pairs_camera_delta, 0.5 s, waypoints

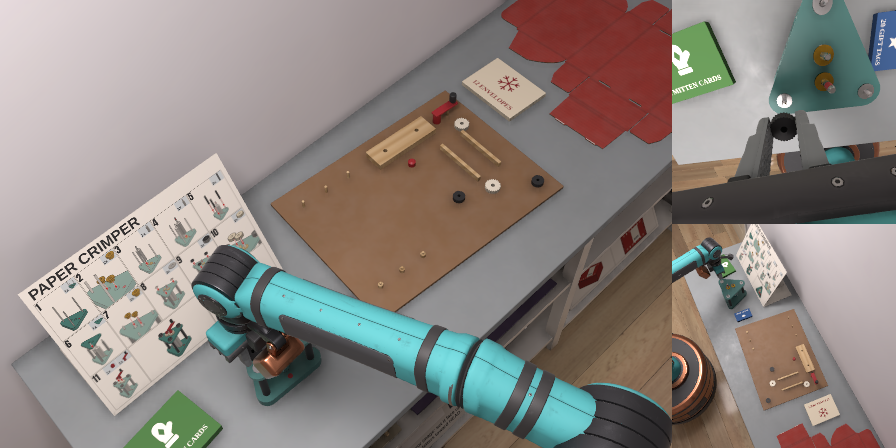R -137 211 1347, 7 58 81, 68 -62 38, 24. Camera 1403, -7 -57 -82

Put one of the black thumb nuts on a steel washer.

position x=+1 y=+6 z=+11 rotation rx=+0.1 ry=-0.2 rz=-0.2 grip=-3
